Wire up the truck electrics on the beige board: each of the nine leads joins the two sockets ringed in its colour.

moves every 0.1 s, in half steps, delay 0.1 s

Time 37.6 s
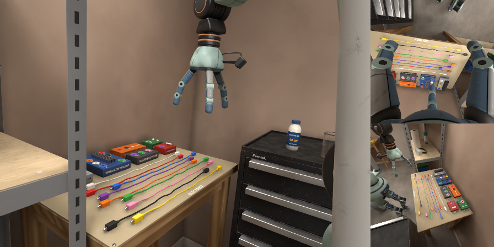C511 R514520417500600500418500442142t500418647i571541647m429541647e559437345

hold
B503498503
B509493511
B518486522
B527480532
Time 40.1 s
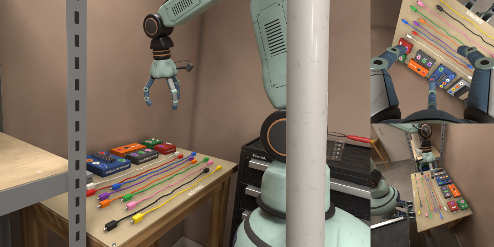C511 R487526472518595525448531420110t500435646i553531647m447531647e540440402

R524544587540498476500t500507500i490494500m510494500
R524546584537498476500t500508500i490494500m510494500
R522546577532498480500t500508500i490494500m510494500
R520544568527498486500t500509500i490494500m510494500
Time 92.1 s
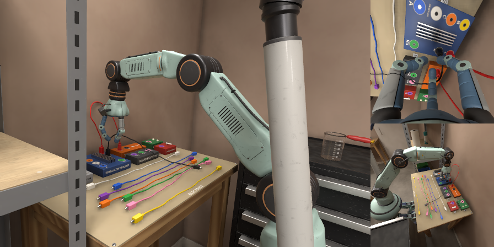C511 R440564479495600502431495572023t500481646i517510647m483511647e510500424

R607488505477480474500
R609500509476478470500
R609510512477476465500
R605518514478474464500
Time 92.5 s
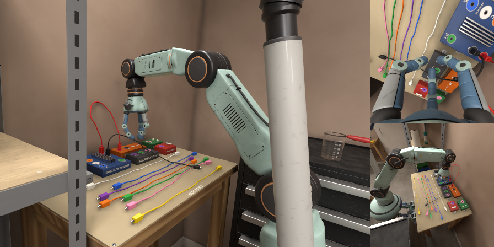C511 R463562479515598487422520559022t500481646i517510647m483510647e516497426

R602522514478472464500
R604526515480472461500
R605530514482474459500
R602534511485476462500
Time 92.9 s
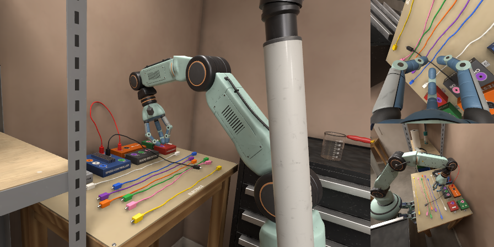C511 R487566482544587479421549538022t500481646i517510647m483510647e517499431

R596540509488478467500
R585542507492482472500
R566542505494486479500
R543538501497492487500
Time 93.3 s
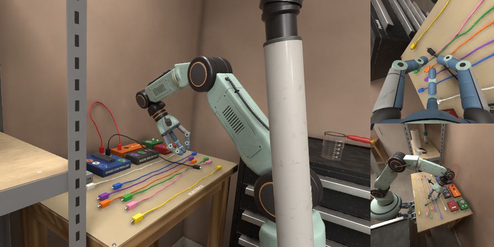C511 R507574484564574479430568523022t500481646i517510647m483510647e518500433

R524532499498496493500
R510518500500498497500
hold
R500500500
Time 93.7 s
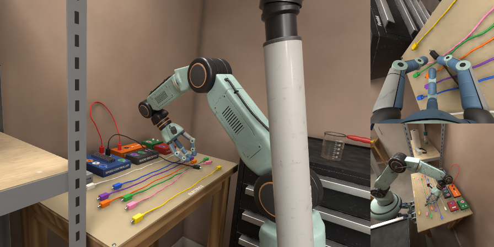C511 R511579484568570480432571520022t500481646i517510647m483510647e518500434

hold
hold
R511504496500502500500
R523510491
R530516488500502500500
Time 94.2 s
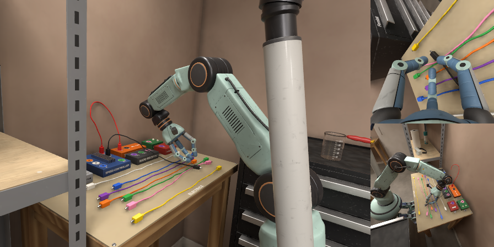C511 R513580483568570480433571520022t500481646i517510647m483510647e518500433

R527520489500504500500
R519522492
R514522496
R508518496
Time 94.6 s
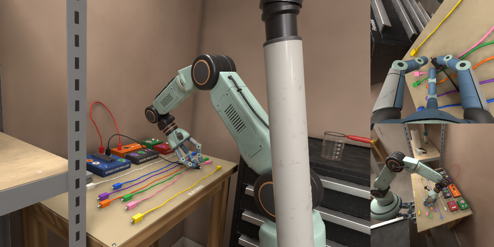C511 R518584481568570479433571522022t500481646i517510647m483510647e520498433

R503514500
R497508500
R494504501
R493502502
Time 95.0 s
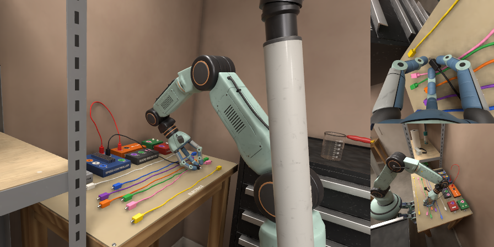C511 R519587481568570479433571522021t500481646i517508646m483507646e520499433

R493502502m500503500
Rm500504500
Ri500503501m500505501
Rt500505500i496500501m504501501
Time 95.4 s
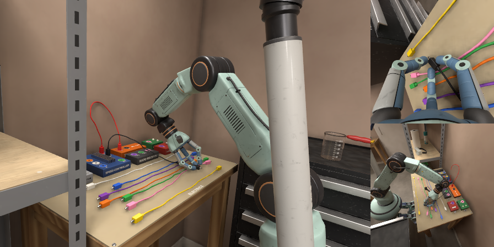C511 R518587481568570479433571522021t500481646i516508646m484507646e520499434

hold
R499504502t500502500i498501500m502501500
Rt500504498i493498497m507498497
Rt500508496i488495494m512495494
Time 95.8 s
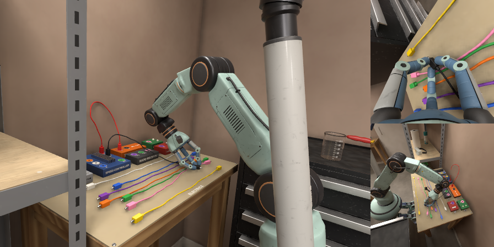C511 R518587481568570479433571522015t500485646i514506647m485506646e520499434

Rt500509496i487494494m513495494
Rt500511495i483492490m517493491
Rt500510495i481492489m519493490
hold
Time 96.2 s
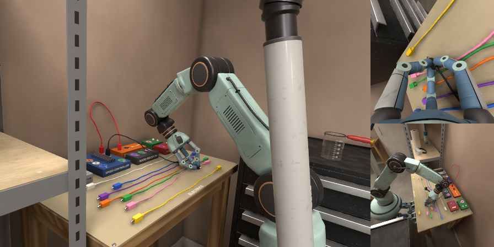C511 R518587481568570479433571522008t500491644i512504646m487503645e520499434

hold
R500496500t500509495
R497490500m519493489
R493472502500500503500i481492489
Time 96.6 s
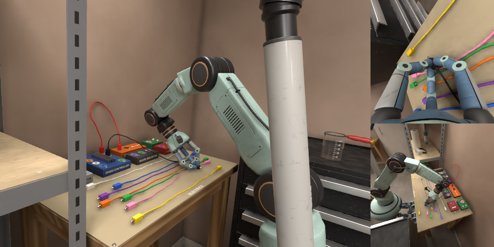C511 R518587481568570479433571521007t500492644i512504646m487503645e520499434

R485454509502498507500
R469446519506494518500
R452448528509490530500
R437456536510486542500
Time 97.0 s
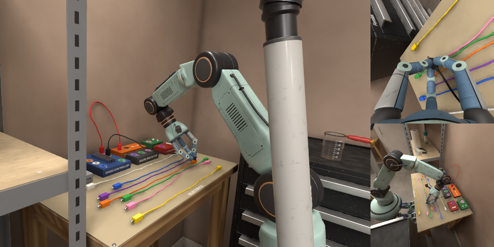C511 R512577484561577483426563521006t500492643i512504646m487503645e522496431

R429466540510482547500
R429478543509480552500
R432484542510480554500
R433488541507480558500
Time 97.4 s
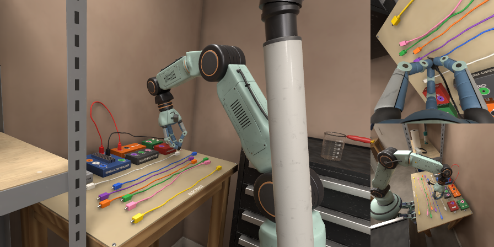C511 R496571494531595495406531513006t500492643i512504646m487503645e525491428

R433492541504482558500
R432494542503482557500
R432496542501480555500
R430498541498480556500
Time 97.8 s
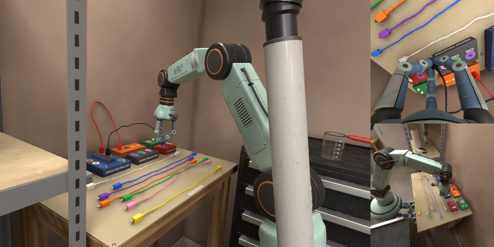C511 R480569502490600500400490499006t500492643i512504646m487503645e529490428

R425500542497480557500
R419506539494482555500
R417510533494484552500
R419518514494486542500
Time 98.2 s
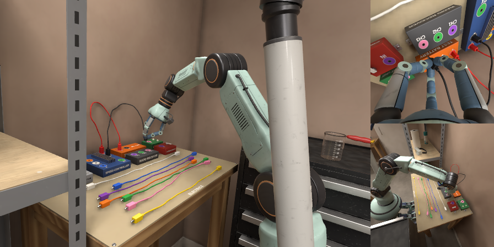C511 R462569511453588493413453487006t500492643i512504646m487503645e529496437

R424522498494490529500
R438520491496496515500
R455516492
R477510494500500503500
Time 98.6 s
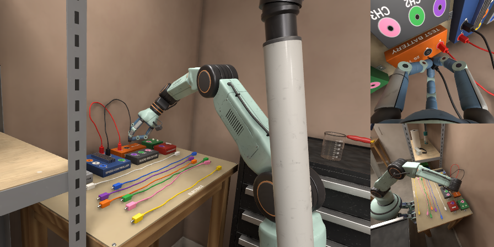C511 R446573510439578487423438484006t500492643i512504646m487503645e524505444

R488504495
hold
hold
hold
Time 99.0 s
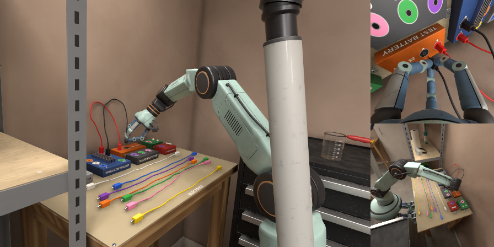C511 R444573510438578487424437483006t500492643i512504646m487503645e524505443

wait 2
R503506500503500500500
R508510499507500498500
R507512498
R501512498t500506497m520494489
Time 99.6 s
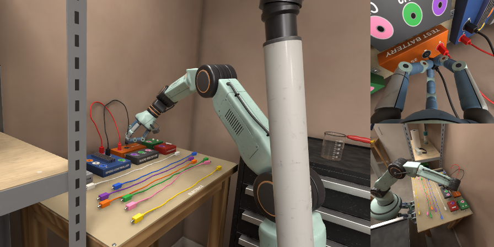C511 R445574510439578489424438481005t500494643i512504646m487503645e524504443

R500512500
R500510500
R500508500
R499508502
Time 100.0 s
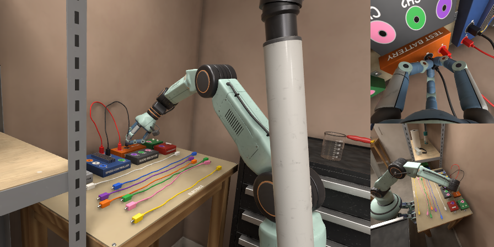C511 R446577509439579489424438481005t500494643i512504646m487503645e524504443

R499510502
R497512500
hold
hold
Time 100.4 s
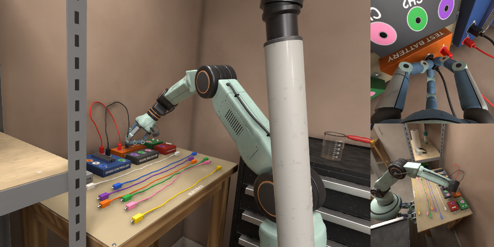C511 R445578510439578489424438481005t500495642i512504646m488503645e524504443

hold
R500504500t500502499i490496495m511497495
R500500500t500499500i499500500m501500500
R499500502t500498500i502501500m498501500
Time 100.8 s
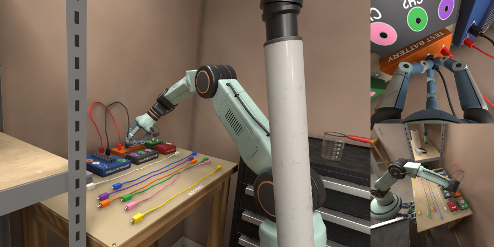C511 R446577510439578489424438481005t500494643i512504646m487504646e524504443

R499500502t500496500i503502500m497502500
R500500500t500492502i505503500m496504500
Rt500489503i505505500m495506500
Rt500491503i503504500m498504500
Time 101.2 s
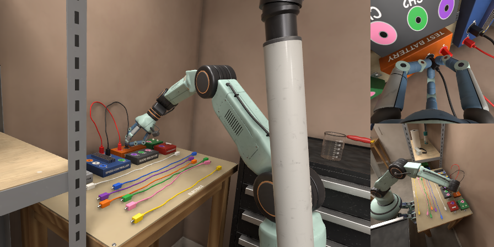C511 R446577510439579489424438481015t500488644i516507646m484506646e524504443

Rt500494502
hold
R500498500501502498500t500498501m500501501
R496488499505502484500
R491478495511502465500
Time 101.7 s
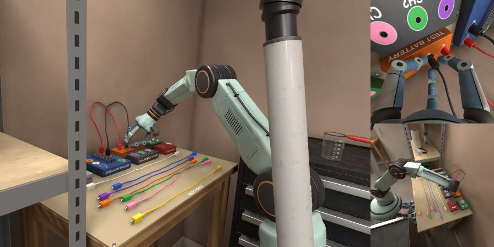C511 R446577510439579490423439482025t500480646i518510646m482510646e524504443

R487476494516502449500
R484480495520504441500t500505500i497498501m505498500
R484486497520504444500
R486492499517504454500t500505500i492496500m505497500
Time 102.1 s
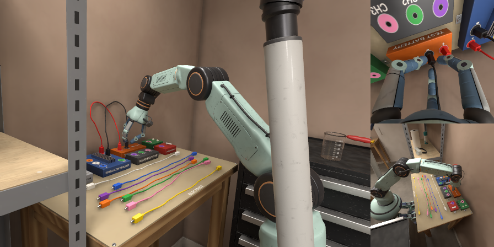C511 R444573509470595500407470478024t500481647i518510646m482510647e516508440

R491496498510504472500t500505500i495497500m505497500
R497500497503502490500t500505500i495497500m505497500
Rt500504499i495497498m505497498
R500502500t500512493i484491490m516491490
